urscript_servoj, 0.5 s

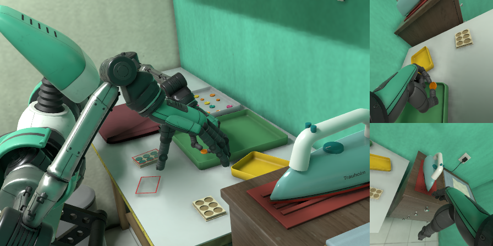R joints 135 85 -68 110 -87 101 -156, 451 -389 1082, 0 -1 -100, 100 0 0, 96, tips 15 -12 123, 21 106 124, 4 106 125, -13 107 122, -28 104 102. L joints 115 53 -90 121 78 -61 32, 514 67 849, -1 2 -100, -75 66 2, 8, tips 18 -30 106, 18 -62 108, 6 -44 67, -10 -41 61, -22 -41 55. Torso joints 110. Base. Camera 421 -1155 1505, 3 91 -41, 99 -9 -11
servoj([2.3553, 1.4850, -1.1847, 1.9127, -1.5237, 1.7666, -2.7176]) # right
rq_move(0) # right
set_thumb([0.015, -0.012, 0.123]) # right
set_index([0.021, 0.106, 0.124]) # right
set_middle([0.004, 0.106, 0.125]) # right
set_ring([-0.013, 0.107, 0.122]) # right
set_little([-0.028, 0.104, 0.102]) # right
servoj([2.0057, 0.9282, -1.5748, 2.1171, 1.3543, -1.0590, 0.5518]) # left
rq_move(234) # left
set_thumb([0.018, -0.030, 0.106]) # left
set_index([0.018, -0.062, 0.108]) # left
set_middle([0.006, -0.044, 0.067]) # left
set_ring([-0.010, -0.041, 0.061]) # left
set_little([-0.022, -0.041, 0.055]) # left
set_torso([0.110])
set_base([0.000, 0.000, 0.0000])

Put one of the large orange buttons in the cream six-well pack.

servoj([2.0186, 0.5134, -1.5861, 1.9652, 1.2280, -1.1279, 0.8483]) # left
rq_move(241) # left
set_thumb([0.018, -0.031, 0.106]) # left
set_index([0.019, -0.060, 0.107]) # left
set_little([-0.021, -0.041, 0.055]) # left
set_base([0.000, 0.000, 0.0001])
